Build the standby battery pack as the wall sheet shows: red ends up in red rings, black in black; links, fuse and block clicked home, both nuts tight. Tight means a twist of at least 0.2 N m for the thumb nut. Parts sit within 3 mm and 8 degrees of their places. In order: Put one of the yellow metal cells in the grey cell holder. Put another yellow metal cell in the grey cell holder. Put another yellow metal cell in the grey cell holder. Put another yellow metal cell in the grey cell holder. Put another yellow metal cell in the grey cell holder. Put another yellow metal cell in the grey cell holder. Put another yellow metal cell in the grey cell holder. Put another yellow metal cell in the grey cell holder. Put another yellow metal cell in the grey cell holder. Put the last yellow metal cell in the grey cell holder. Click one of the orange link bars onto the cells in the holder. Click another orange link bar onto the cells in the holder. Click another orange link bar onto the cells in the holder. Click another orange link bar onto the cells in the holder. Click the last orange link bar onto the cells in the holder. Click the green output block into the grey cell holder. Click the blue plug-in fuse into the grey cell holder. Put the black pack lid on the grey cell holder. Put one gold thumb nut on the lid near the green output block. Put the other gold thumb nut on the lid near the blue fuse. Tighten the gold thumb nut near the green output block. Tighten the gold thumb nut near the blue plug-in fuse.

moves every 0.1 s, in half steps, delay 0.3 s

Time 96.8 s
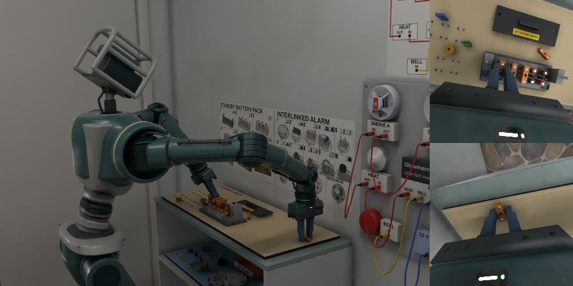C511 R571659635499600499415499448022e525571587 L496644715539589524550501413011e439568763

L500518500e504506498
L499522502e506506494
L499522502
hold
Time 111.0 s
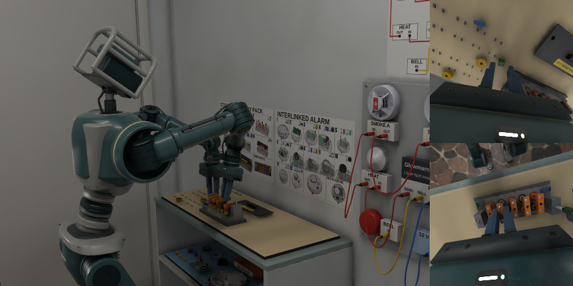C511 R506641695479597488450500587010e518556634 L493651741498600501570502428027e429571770

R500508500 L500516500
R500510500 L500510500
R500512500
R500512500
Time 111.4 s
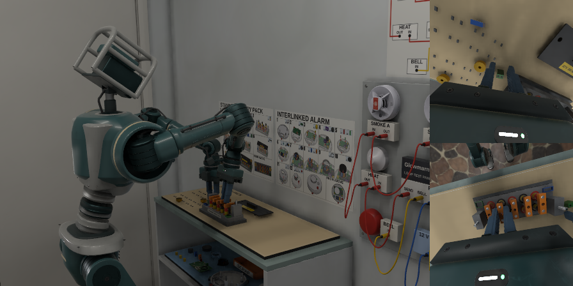C511 R507643695479597487450501587010e518557635 L493655741498600501570502428027e430573770

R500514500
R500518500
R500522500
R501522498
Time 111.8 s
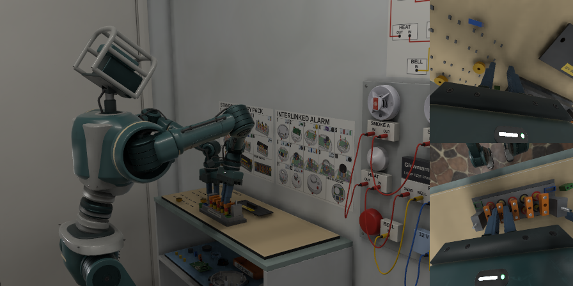C511 R507645695479597487450501587010e518558636 L493657741498600501570502428027e430574769

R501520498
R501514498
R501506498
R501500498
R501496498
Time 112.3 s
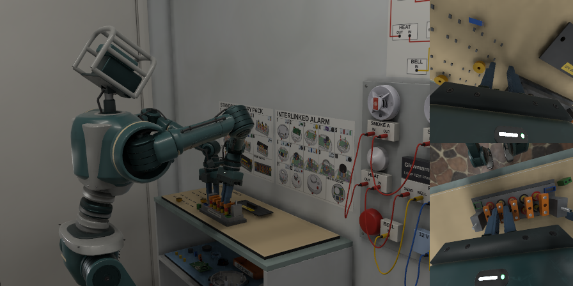C511 R507645695479597487450500587010e518559636 L492657741498600501570502428027e430574769

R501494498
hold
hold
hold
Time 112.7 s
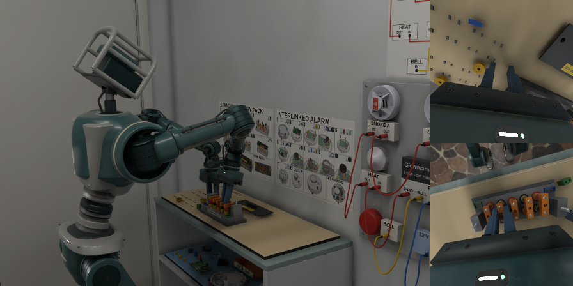C511 R507645695479597487450501587010e518558635 L493657741498600501570502428027e430574770

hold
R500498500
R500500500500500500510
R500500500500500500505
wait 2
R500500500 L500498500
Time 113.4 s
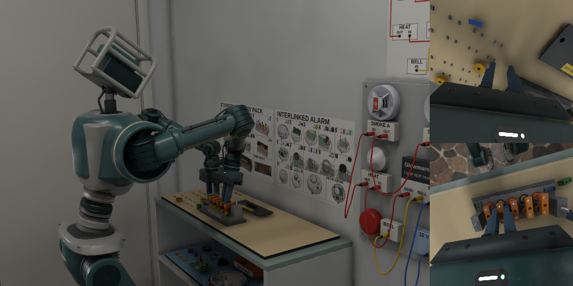C511 R507645695479597487450501587015e518558635 L493657741498600501570502428027e430574769

R500490500 L498490499
R503478499 L494480494497498501500
R515460491504500498500 L484466480494498506500
R532446480505500496500 L471458467489496510494
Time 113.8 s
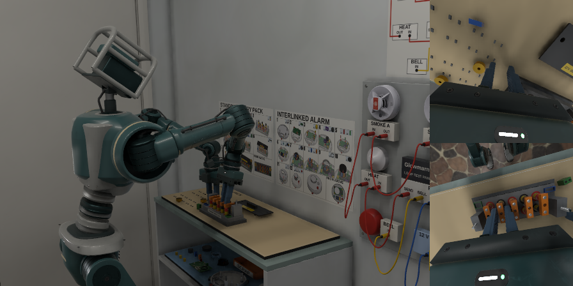C511 R507645695479597487450501587015e518558635 L492657741498600501570502428027e430574769

R557440463508500495500e509458442 L457462453486496515500
R580444449512502493500 L446476444482494517500
R598454440514502493500 L451492447484496518500
R608464436517502492500 L462504456486496515500
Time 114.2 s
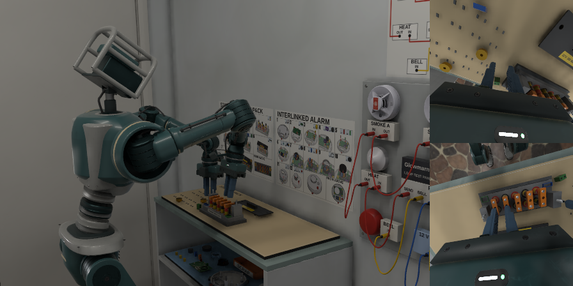C511 R511635692481598490450499587015e519553631 L488650736494600495571501430021e428571770

R610476433517502492500 L477512473492498509500
R607488433515502491500 L487514487495498504500
R596498440513502491500 L494510494
R583506449512502493500 L498504499499500502500
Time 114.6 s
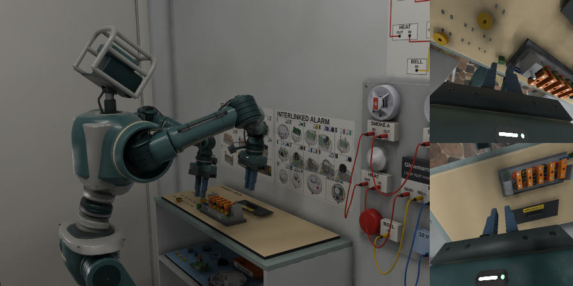C511 R529627682485599500451493587015e522548613 L480648727484598485573502432021e426572771

R566512460509502494500
R551516469508502495500
R531516482
R516514489503500499500
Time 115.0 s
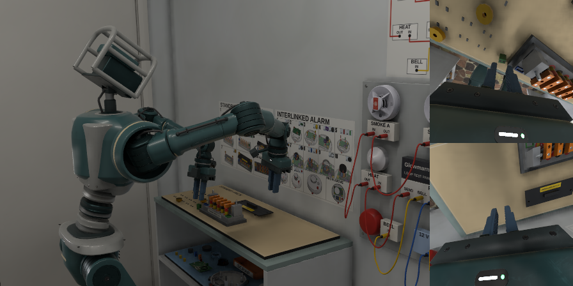C511 R548626669490599510452486587015e523552598 L478650725482597483574502432021e426573771

R508508495501500498500
hold
hold
hold
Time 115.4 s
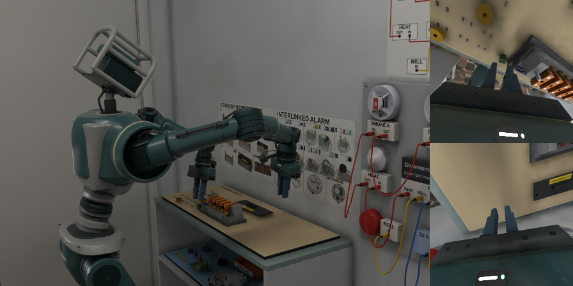C511 R556629664492599514452484586015e524555595 L478650725482597483573502432021e427573771

L500508500
L498516499
L498522499
L500524500e503504499
L500522500
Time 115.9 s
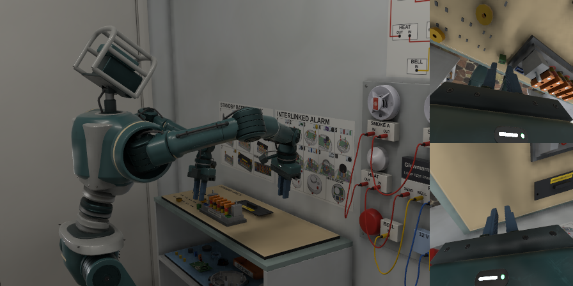C511 R556630664493599514452484586015e524555594 L478651725482597483573502432021e427573771

L500516500500502500500
L500508500
L502504501500500500479
hold
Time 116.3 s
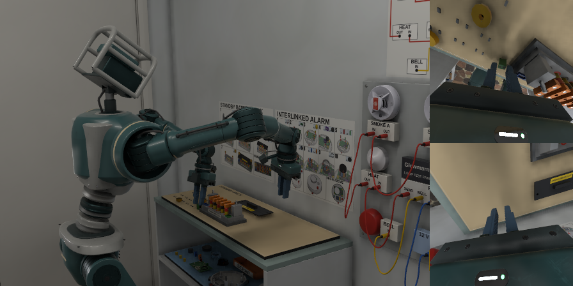C511 R556629664493599514452484586015e524555594 L478655725482597483573502432021e427575771

hold
hold
L498498499
L498490499
